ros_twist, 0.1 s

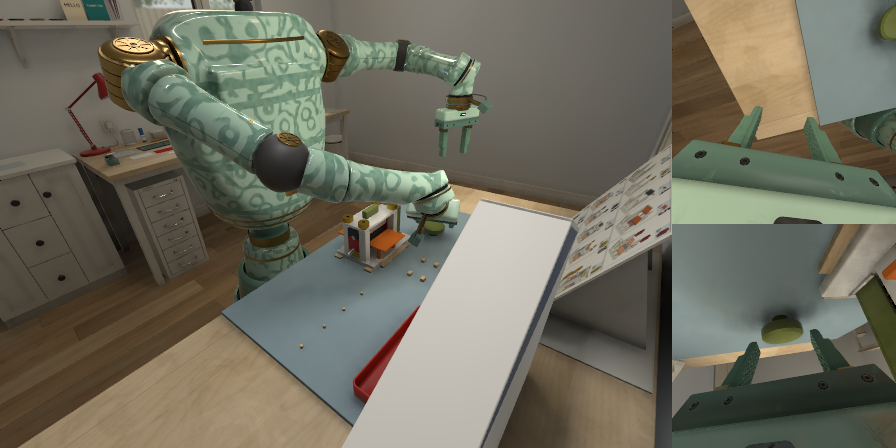R 434 208 49, -23 68 -69, -95 -31 1, 71. L 368 434 161, 0 1 -100, -50 -86 -1, 59. Base. Camera 738 -467 450, -61 63 -49, 74 67 -7

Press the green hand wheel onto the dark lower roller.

right_twist: {linear: {x: -0.003, y: 0.001, z: -0.061}, angular: {x: 0.00, y: 0.00, z: 0.00}}
right_gripper: {position: 0.071}
left_twist: {linear: {x: 0.000, y: 0.000, z: 0.000}, angular: {x: 0.00, y: 0.00, z: 0.00}}
left_gripper: {position: 0.059}
cmd_vel: {linear: {x: 0.000, y: 0.000}, angular: {z: 0.00}}
